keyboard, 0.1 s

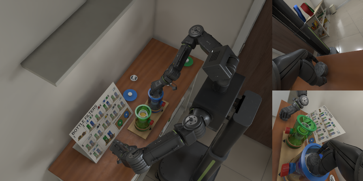R 131 1514 920, 0 100 0, -97 0 -23, 24, tips 13 14 105, 13 63 105, 5 38 53, -8 35 48, -18 34 44. L -6 1683 561, 0 100 0, -100 0 -9, 31, tips 12 -9 105, 13 -69 105, 5 -37 62, -8 -34 56, -18 -33 50. Base. Camera 1704, 0 85 53, 100 0 0

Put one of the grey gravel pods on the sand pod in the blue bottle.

L> x7 thumb 0 -2 0 index 0 2 0
